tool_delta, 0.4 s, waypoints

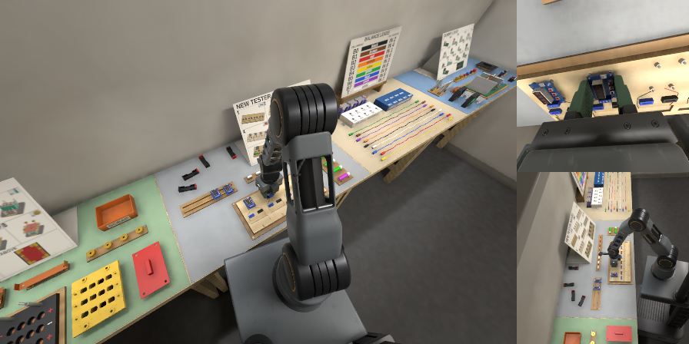R 42 703 431, -1 100 0, 86 1 51, 36. Base. Head -19 53. Camera 746, 0 80 61, 100 0 0

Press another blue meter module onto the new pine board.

R500500510500500500465
